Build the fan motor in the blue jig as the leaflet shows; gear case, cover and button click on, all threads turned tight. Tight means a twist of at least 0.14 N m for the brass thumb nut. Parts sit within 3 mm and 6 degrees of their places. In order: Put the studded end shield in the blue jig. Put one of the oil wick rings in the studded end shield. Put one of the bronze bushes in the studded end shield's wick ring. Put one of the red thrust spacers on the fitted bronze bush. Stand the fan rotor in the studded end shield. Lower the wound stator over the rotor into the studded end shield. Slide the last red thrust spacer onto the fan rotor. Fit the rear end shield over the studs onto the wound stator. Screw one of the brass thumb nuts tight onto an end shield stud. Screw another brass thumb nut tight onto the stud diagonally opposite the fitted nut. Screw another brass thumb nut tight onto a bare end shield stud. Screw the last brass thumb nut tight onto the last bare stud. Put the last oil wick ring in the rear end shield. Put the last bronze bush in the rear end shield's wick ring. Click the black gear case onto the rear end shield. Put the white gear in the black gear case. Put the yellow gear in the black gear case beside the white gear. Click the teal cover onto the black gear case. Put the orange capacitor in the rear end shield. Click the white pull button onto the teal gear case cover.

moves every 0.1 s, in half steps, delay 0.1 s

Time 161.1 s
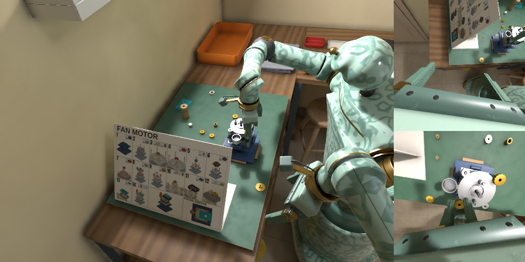C546 R528687424500600500519500598021e549644492 L534652335459586530559500581110e591652276

R500500500500622500500
R502500500500624500500
R502500500500624500500e493528495
R502500500500622500500
R502500500500624500500
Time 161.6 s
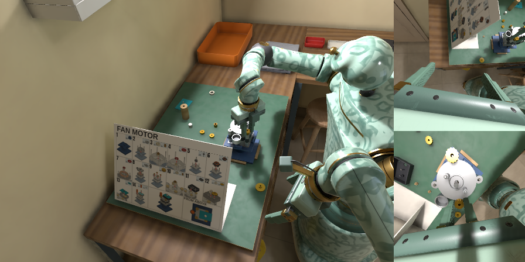C546 R528687424500600500593500538021e548648492 L534652335459586530559500581110e591652276

R502500500500624500500
R500500500500616500500
R500500500500574500500
R502500500500530500500
hold
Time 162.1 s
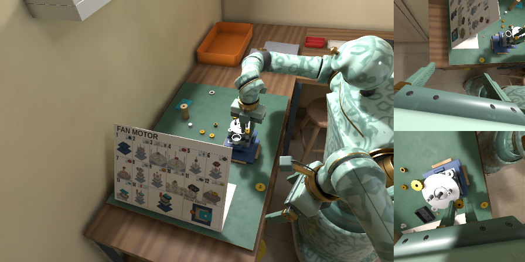C546 R528687424500600500588500453021e547654490 L534652335459586530559500581110e591652276

hold
R502500500500478500510
R502500500500454500509
R500498500500422500500e502488502
R500498500500396500500
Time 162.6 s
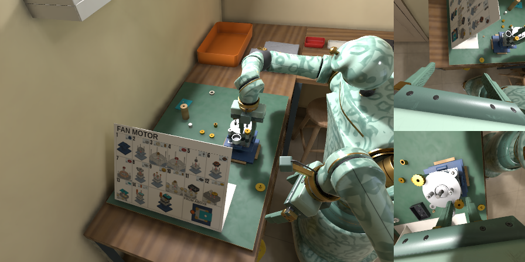C546 R528688424500600500596500472030e547653491 L534652335459586530559500581110e591652276

R500498500500380500500
R502498500500378500500
R502498500500376500500
R502500500500376500500
R500500500500376500500
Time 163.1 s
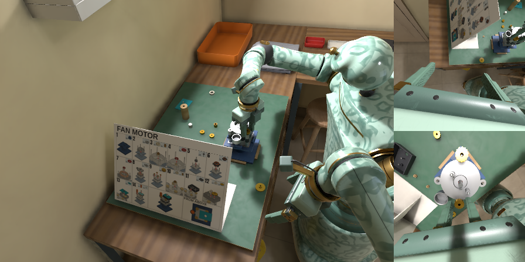C546 R528687424500600501570499571030e548647492 L534652335459586530559500581110e590653276

R500498500500376500500
R500498500500376500500e506484503
R502498502500378500500
R502500502498376500500
R502498500500378500500
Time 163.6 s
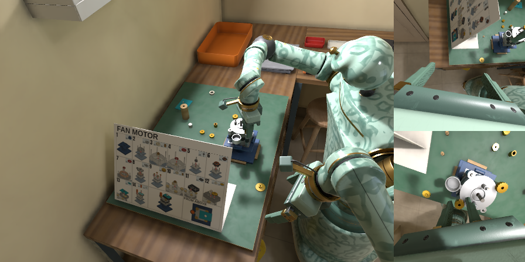C546 R528688424500600500457500590030e550641492 L534652335459586530559500581110e591652276

R500498500500376500500
R500498500500376500500
R502498500500378500500
R502500500500376500500
R502500500500376498500
